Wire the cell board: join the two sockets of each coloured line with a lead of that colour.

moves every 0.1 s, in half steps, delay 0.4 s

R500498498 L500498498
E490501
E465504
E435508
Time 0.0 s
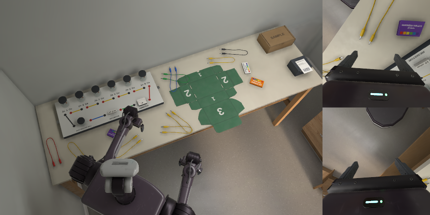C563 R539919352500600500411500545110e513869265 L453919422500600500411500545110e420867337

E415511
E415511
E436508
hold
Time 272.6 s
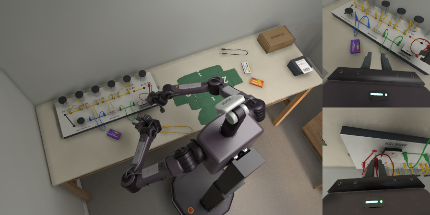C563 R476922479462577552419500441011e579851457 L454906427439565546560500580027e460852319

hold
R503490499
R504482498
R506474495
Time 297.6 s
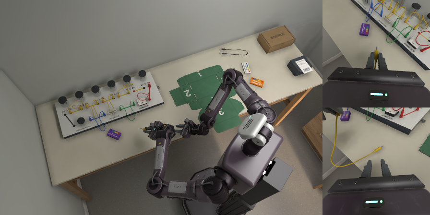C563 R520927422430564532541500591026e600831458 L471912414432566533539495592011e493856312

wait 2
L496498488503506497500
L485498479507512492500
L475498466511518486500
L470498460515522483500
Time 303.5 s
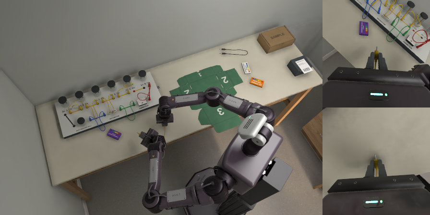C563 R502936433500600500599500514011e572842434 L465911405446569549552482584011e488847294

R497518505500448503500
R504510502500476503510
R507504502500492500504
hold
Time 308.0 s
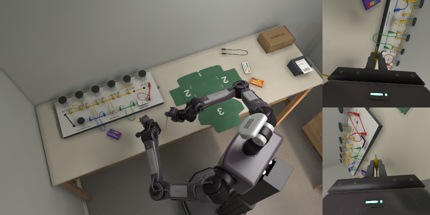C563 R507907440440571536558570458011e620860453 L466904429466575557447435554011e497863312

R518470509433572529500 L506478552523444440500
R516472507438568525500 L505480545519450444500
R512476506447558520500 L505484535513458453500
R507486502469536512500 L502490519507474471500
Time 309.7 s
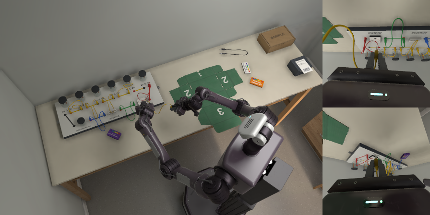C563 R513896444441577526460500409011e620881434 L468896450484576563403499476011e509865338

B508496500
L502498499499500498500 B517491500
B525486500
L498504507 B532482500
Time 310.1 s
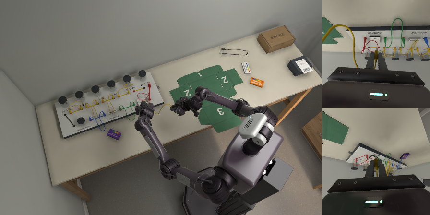C563 R513896444441577526460500409011e620881434 L468896450484576563403499476011e509865338

B537480499
B541478499
B542478500
B541478500
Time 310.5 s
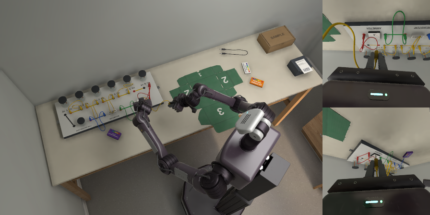C563 R509896455441577526459500409011e615881445 L463896461485577562403500476011e505864350

L503498495 B539479500
B536481500
B530484500
B522488499
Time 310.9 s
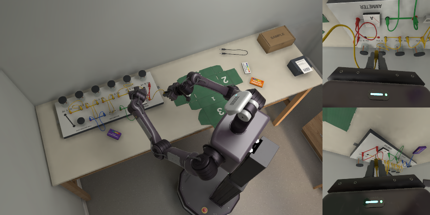C563 R501897475441577526459500409011e608881464 L455896481485577562403500477011e496865369

B514492500
hold
hold
hold
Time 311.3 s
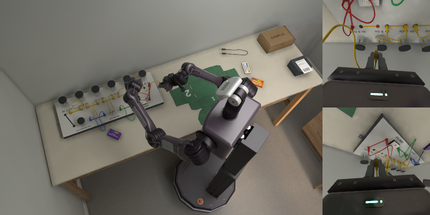C563 R495897490442577526459500409011e602881479 L449897496485577562403500477011e491865383

hold
hold
hold
hold
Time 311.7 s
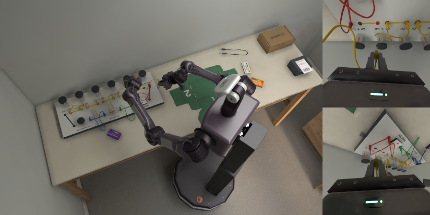C563 R495896490441576526459500409011e601881480 L449896496485577562403500477011e490865384

hold
hold
hold
hold
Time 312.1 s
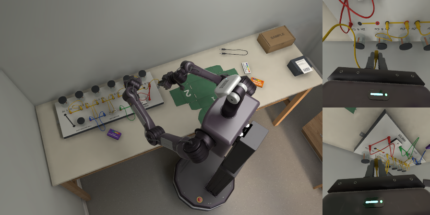C563 R494896491441577526459500409011e601881480 L448896497485577562403500477011e490865385

hold
L502502499
L503510497
L503528497
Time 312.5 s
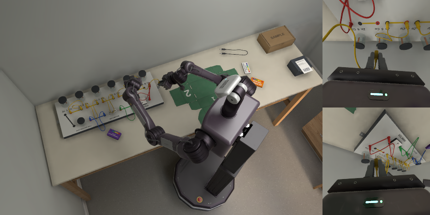C563 R494896490441577526459500409011e601881480 L449896496485577562403500477011e490865385

L502544499
L502558499
L503566497
L503566497
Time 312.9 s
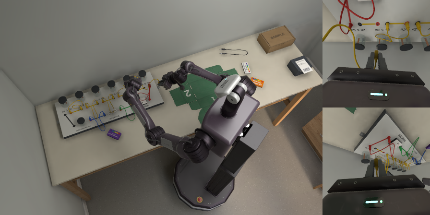C563 R494896491441577526459500409011e601881480 L449900497485577562403500477011e490866384

L503560497
L503542497
L503526497
L502510499
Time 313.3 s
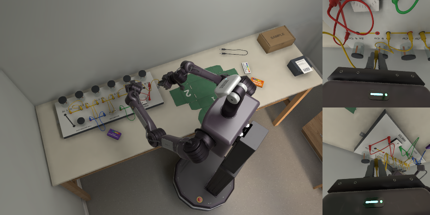C563 R494896491441577526459500409011e601881480 L449914497485577562403500477011e492869383

hold
hold
hold
hold
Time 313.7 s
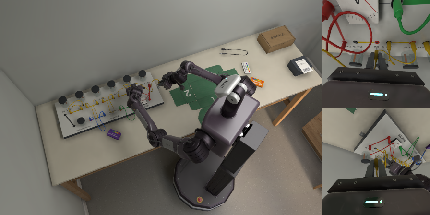C563 R494896491441577526459500409011e601881480 L449921497485577562403500477011e493869383

hold
L503498497
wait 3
L502500496
L502502496
L502508496
L502514496
L502516499
L502514499
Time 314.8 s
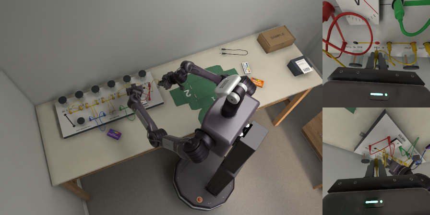C563 R494896491441577526459500409011e601881480 L449922497485577562403500477011e493869383

L502510496
L502506496
hold
L502500496500500500500
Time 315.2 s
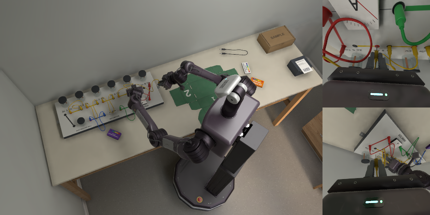C563 R494896491441577526459500409011e601881480 L449925497485577562403500477011e494870384

hold
hold
L502506496
L502514496
L502524496
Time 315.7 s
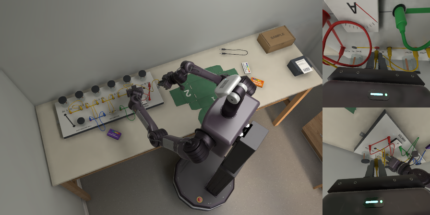C563 R494896491441577526459500409011e601881480 L449926497485576563403500477011e494870383

L502530496
L502532496
L502530496
L502532496
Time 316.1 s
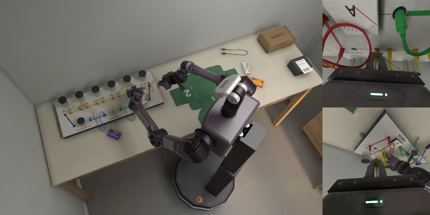C563 R494896490441577526459500409011e601881480 L449928497485576563403500477011e494870384

L502530496
L503522495
L503514495
L503504495
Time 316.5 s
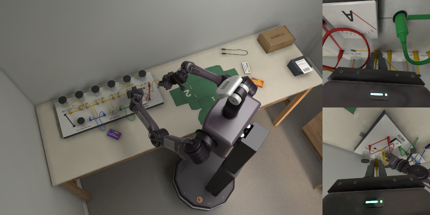C563 R495896490441576526459500409011e601881480 L449929497484575565403500477011e495869384

L505496496
L505494496
hold
hold
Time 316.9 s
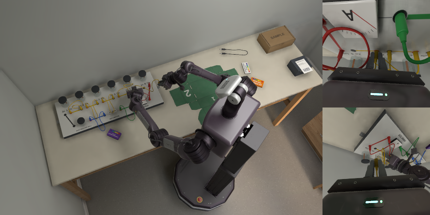C563 R494896491441577526459500409011e601881480 L449929497485576564403500477011e494870384

hold
L503496497500500500510
L503496497500500500509
hold
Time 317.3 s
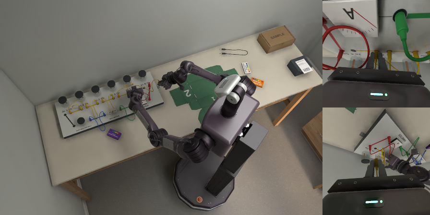C563 R494896491441577526459500409011e601881480 L449929497485577562403500476011e494870384

hold
hold
hold
L502496496
L502486490
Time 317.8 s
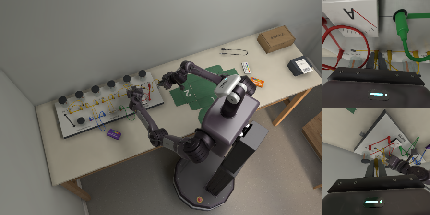C563 R494896491441577526459500409011e601881480 L449929497484577562403499476019e495870384

L503472485
R500498497 L507444474
R494498499500504500500 L510420461
R473504511499518498500 L498422447
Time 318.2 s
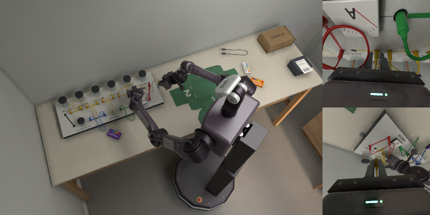C563 R494896491441577526459500409011e601881480 L450928497485577562403500476020e494871383

R445512524499532498500 L485438437
R417520537499542498500 L466456420
R403524543500548500500 L453466407
R412532541501548502500 L454474411
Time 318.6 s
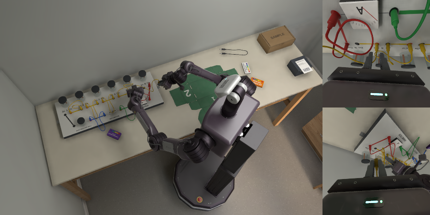C563 R493896491442577528456500410011e598881480 L451915491484576563403499476020e493874375

R433540534504540502500 L465478428
R465550521505524503500 L483486457
R492558509503510503500e485478510 L497492484
R504562505
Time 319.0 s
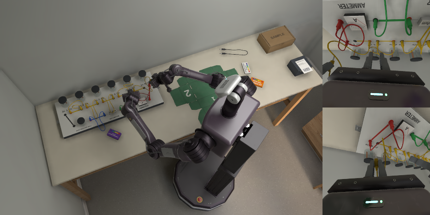C563 R474902500456578544430500429011e581873482 L442906473484576562403499476020e490875364

R504556502
R503538500
R502518499
hold
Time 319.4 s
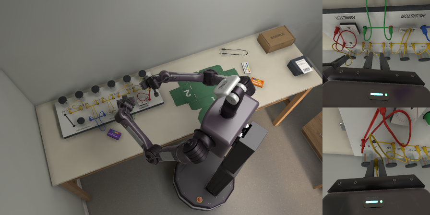C563 R467914504463577552419501441011e576868483 L438904465485576563403500476020e489875361

hold
hold
hold
hold
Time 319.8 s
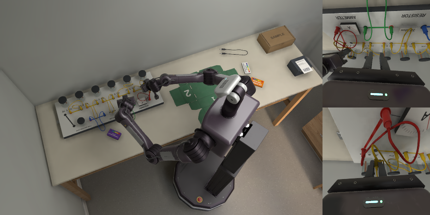C563 R467922504462577552419500441011e576868483 L438904465485577562403500476020e489875361

hold
R503500500 L503498500
hold
L503498500
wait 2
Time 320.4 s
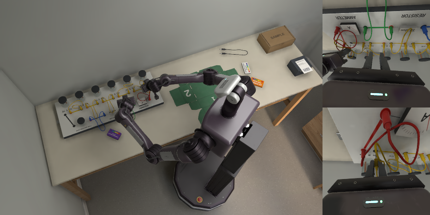C563 R467922504462577552419500441011e576868483 L438904465485577562403500476020e489875361

R503500500
R503502500
R501508502
R501514502
R502516499
R503514497
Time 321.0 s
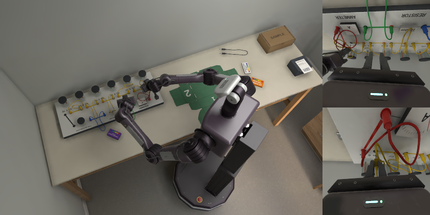C563 R467922504462577552419500441011e576868483 L438904466485577562403500476020e489875362

R503510497
hold
R503502500
hold
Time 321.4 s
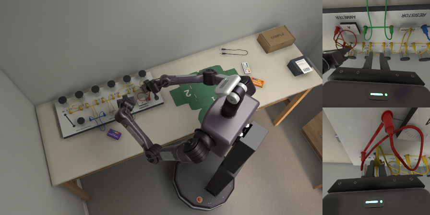C563 R467925505462577552419500441011e576868483 L438904466485577562403500476020e489875362

hold
R503506500
R503514500
R503526500
R503532500
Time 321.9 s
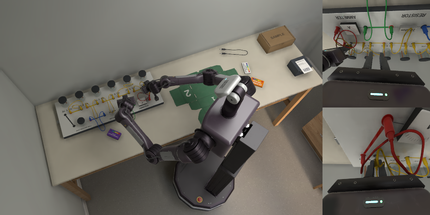C563 R467927504462577552419500441011e576868483 L439904466485577562403500476020e489875362

R503534500
R503532500
hold
hold
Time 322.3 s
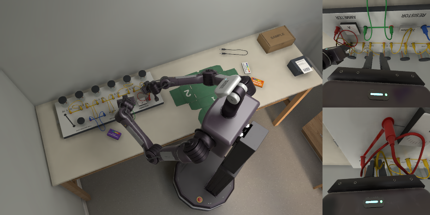C563 R467929504462576552419500441011e575868482 L439903465484576563403500476020e489875362

R504522499
R504514499
R504504499
R504496499 L502498499
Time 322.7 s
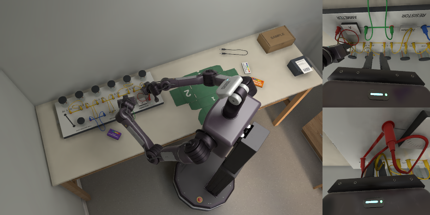C563 R467930504461575554419500442011e575868482 L439903465484576563403500476020e489875362

R504494499
hold
R503494497
hold
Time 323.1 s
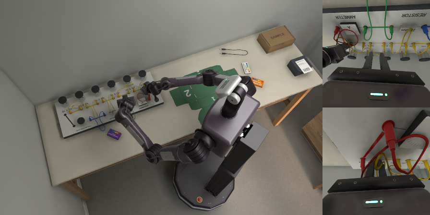C563 R467930504462576552419500441011e576869482 L438904466485577562403500476020e489875362

hold
hold
R503496497501500502510
R503496497501500502509
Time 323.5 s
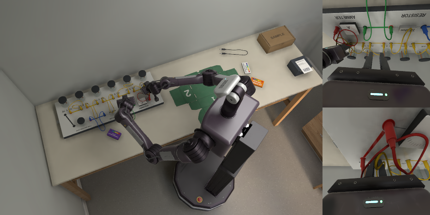C563 R467930504462577552419500441011e576869482 L438904466485577562403500476020e489875362

hold
hold
hold
hold
L503498500500502500500
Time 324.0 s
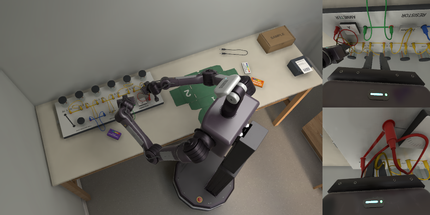C563 R467929504462576552419500441016e576869482 L438904466485577562403500476020e489875362

R505490496 L506498501498506510500
R510472490e499496506 L506500501491514523513
R519444479 L510500500480530545500
R524420475 L511500501471546562500
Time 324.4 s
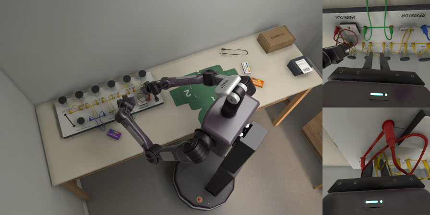C563 R467929504462576552419500441020e576869482 L438904466485577563403500477020e489875362

R526426481 L514502501462552567500
R527446499497502500500 L514502501457552568500
R528470521488510510500 L514502501452554565500
R528486537476518522507 L514504501447554561500
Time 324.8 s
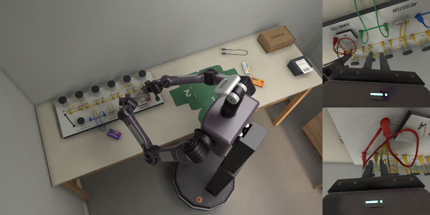C563 R470918500462576552420500441020e579870484 L440904466473578556406467501020e486873358

R527494543461528532500e540530486 L515502503443554560500
R528494544448536540500e534538469 L515502503437552556500
R528492544443540541500 L515502503434550551500
R529492546439542536500 L514502501433548547500
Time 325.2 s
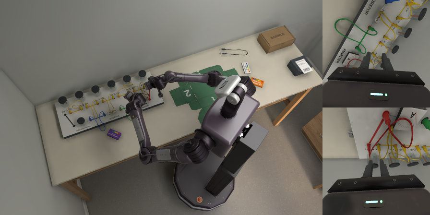C563 R475910504459578547416488447020e586875482 L442905467454578542443437553033e479865359

R529490546436542532500 L513500500438542538500
R528492544435542527500e453508455 L510500500446534529500
R528494544435542522500 L506500498467520517500
R528492547433540519500 L503500497487506506500
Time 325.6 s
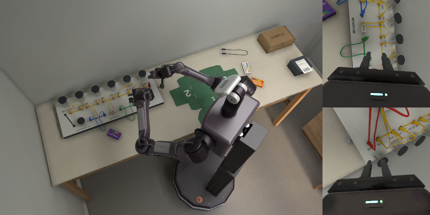C563 R481909513448580530415451481027e592882476 L445906468438573528489457590033e476858367

R528492544430538516500
R528490541429538511500
R526490535429536504500e450436546
R521492529429534501500e452436539
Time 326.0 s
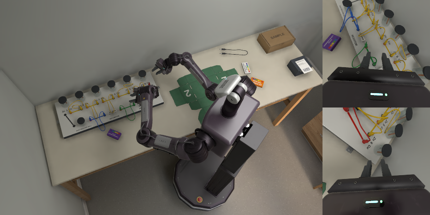C563 R487908525437577504432441543027e578883465 L446907468429569518515490598033e478854378

R509494511435528499500e462448523
R503496497445522496500e479464515
R505496496468514495500
hold
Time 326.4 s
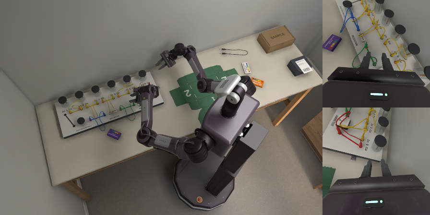C563 R492907533431571484450469581027e569873471 L446906468430569517515490598033e478854378

R506498498499502498500
hold
hold
hold
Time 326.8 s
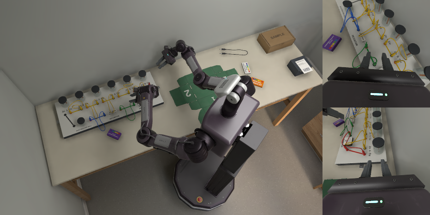C563 R492907533429564471462500592027e562864474 L446907468430569517515490598033e478854378

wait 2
R503494495 L502496496
R502494493
R502494493
hold
L502498496
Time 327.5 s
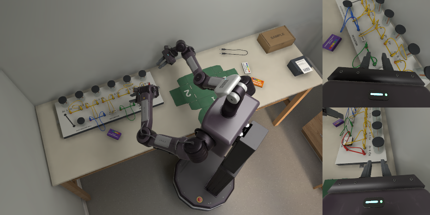C563 R493907533429564471462500593027e562864474 L446906468430569517515490598033e478854378

hold
L502498496 B499497499
B496490494
B492480488
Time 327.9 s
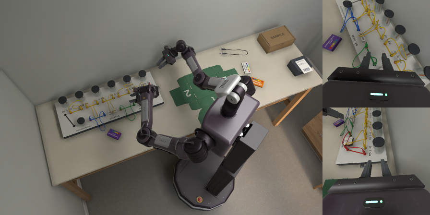C563 R493906533429564471462500593027e562864474 L446906468430569517515490598033e478854378

B487470483
B483460478
B480453473
B478448470
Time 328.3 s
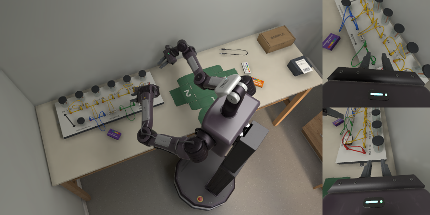C563 R496906535429565472463500593027e564864475 L449907470430569518516490598033e480854380

B476445469
B475444469
B476445469
B477448470
